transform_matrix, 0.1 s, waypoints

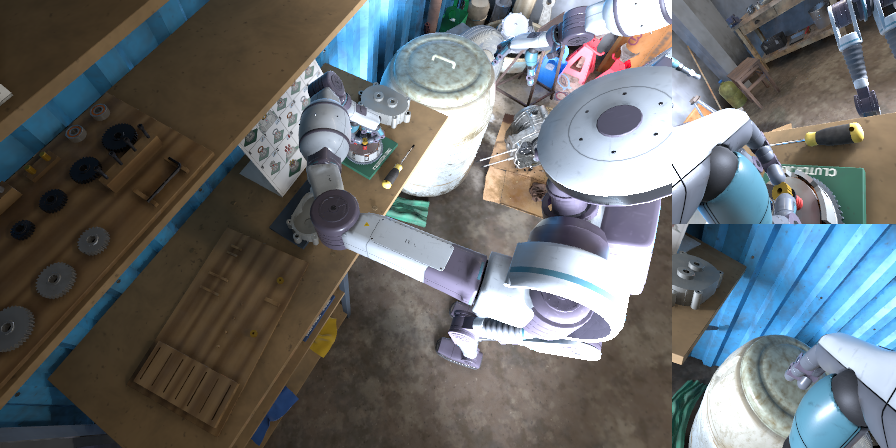R 299 -653 152, 0 0 -100, 94 -35 0, 119, tips 21 -14 152, 30 130 154, 6 130 155. L 659 -212 90, 0 -1 -100, 90 44 0, 5, tips 28 -40 133, 26 -75 136, 9 -56 79. Base. Camera 324 556 1185, 23 -37 -90, -89 -44 -5
right matrix: 0.350 0.937 -0.005 0.299 0.937 -0.350 -0.004 -0.653 -0.005 -0.003 -1.000 0.152; gripper: 0.119; thumb: 0.021 -0.014 0.152; index: 0.030 0.130 0.154; middle: 0.006 0.130 0.155
left matrix: -0.437 0.899 0.002 0.659 0.899 0.437 -0.008 -0.212 -0.008 -0.002 -1.000 0.090; gripper: 0.005; thumb: 0.028 -0.040 0.133; index: 0.026 -0.075 0.136; middle: 0.009 -0.056 0.079
base: 0.000 0.000 0.000

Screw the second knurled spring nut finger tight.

right matrix: 0.349 0.937 -0.005 0.299 0.937 -0.350 -0.003 -0.653 -0.005 -0.003 -1.000 0.151
left matrix: -0.317 0.948 -0.009 0.658 0.948 0.317 -0.006 -0.213 -0.002 -0.011 -1.000 0.088; gripper: 0.000; thumb: 0.026 -0.056 0.126; index: 0.030 -0.060 0.127; middle: 0.009 -0.055 0.080
base: 0.000 -0.001 0.001
